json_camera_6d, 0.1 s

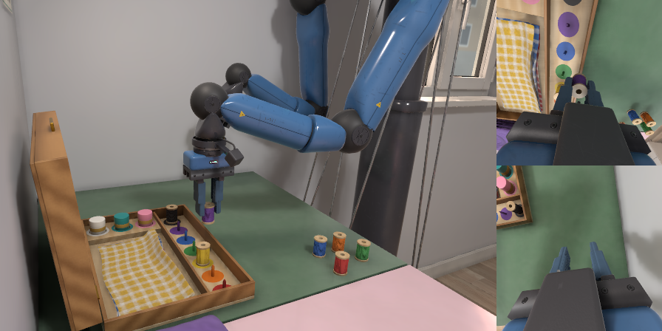R -128 -61 1105, -45 89 4, -47 -27 84, 38. L -85 89 798, -4 96 29, 88 -10 46, 26. Base. Camera 410, 5 -96 -29
{"right": {"position": [-0.128, -0.061, 1.105], "rotation": [-0.762, -0.355, -0.541, -0.468, -0.275, 0.840], "gripper": 0.038}, "left": {"position": [-0.085, 0.089, 0.798], "rotation": [-0.470, -0.273, 0.839, 0.882, -0.098, 0.461], "gripper": 0.026}, "base": [0.000, 0.000, 0.000]}

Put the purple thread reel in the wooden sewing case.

{"right": {"position": [-0.129, -0.061, 1.105], "rotation": [-0.762, -0.355, -0.541, -0.468, -0.274, 0.840], "gripper": 0.038}, "left": {"position": [-0.120, 0.081, 0.824], "rotation": [-0.469, -0.277, 0.838, 0.882, -0.094, 0.462], "gripper": 0.021}, "base": [0.000, 0.000, 0.000]}
